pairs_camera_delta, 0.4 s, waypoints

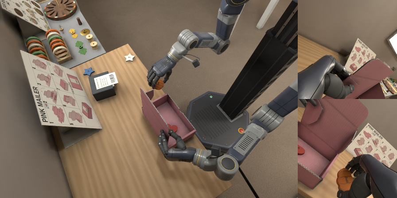R 50 -76 862, -16 59 79, -81 38 -45, 55, tips 16 12 125, 21 83 125, 3 81 126, -12 77 121, -27 78 109. L 54 129 668, -46 -66 59, 88 -44 20, 3, tips 14 -29 124, 21 -47 125, 4 -47 125, -12 -47 121, -28 -49 109. Base. Camera 832, -5 -48 -87

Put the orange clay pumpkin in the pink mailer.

R: position x=+52 y=+72 z=-43 rotation rx=-0.4 ry=+2.0 rz=+3.1 grip=-15 thumb thumb_x=-1 thumb_y=+21 thumb_z=-3 index index_x=+0 index_y=-11 index_z=-1 middle middle_x=+0 middle_y=-8 middle_z=-1 ring ring_x=+0 ring_y=-3 ring_z=+0 little little_x=+0 little_y=+0 little_z=+0 | L: position x=+0 y=+1 z=+0 rotation rx=+0.0 ry=+0.0 rz=-0.1 grip=-2 thumb thumb_x=-3 thumb_y=-14 thumb_z=-4 index index_x=-1 index_y=+5 index_z=-1 middle middle_x=+1 middle_y=+8 middle_z=-5 ring ring_x=+0 ring_y=+1 ring_z=-1 little little_x=+0 little_y=+0 little_z=+0 | base forward=+0 left=+0 turn_left=+0.0
